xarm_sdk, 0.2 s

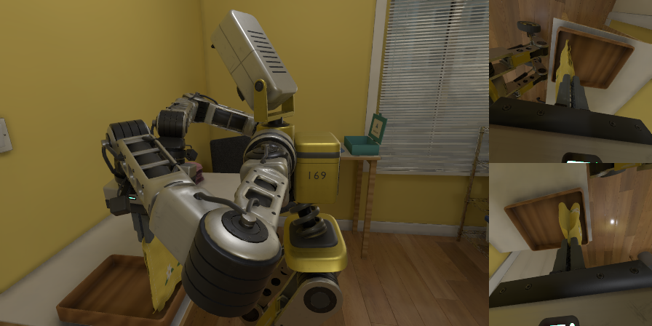R 287 199 1010, 10 15 -98, -99 3 -10, 4. L 292 300 1011, 9 -16 -98, 99 -3 10, 4. Base. Camera 16 755 1302, 14 -95 -29, -99 -14 -4
right.set_servo_cartesian([286.9, 199.1, 1009.6, -174.3, 8.7, -90.9])
right.set_gripper_position(29)
left.set_servo_cartesian([292.2, 300.0, 1010.5, 174.2, 9.3, 87.1])
left.set_gripper_position(31)
base.move(0.0, 0.0, 0.0)

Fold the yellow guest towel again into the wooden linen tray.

right.set_servo_cartesian([279.0, 199.2, 1002.2, -176.5, 8.8, -91.8])
right.set_gripper_position(9)
left.set_servo_cartesian([283.7, 300.4, 1003.1, 176.5, 9.2, 87.4])
left.set_gripper_position(40)
